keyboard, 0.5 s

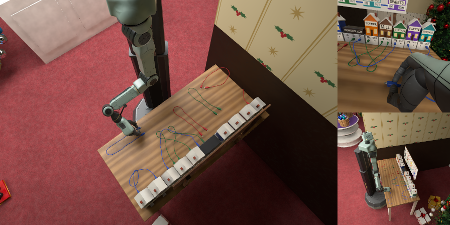R -272 1437 467, 47 87 14, 40 -6 -92, 0, tips 22 42 128, 24 69 131, 8 53 79, -13 50 71. Base. Camera 1485, -4 92 38, 100 4 0

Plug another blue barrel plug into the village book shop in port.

> d5 r19 s113 k3 e27 l1 middle 0 1 -1 ring 0 1 -3
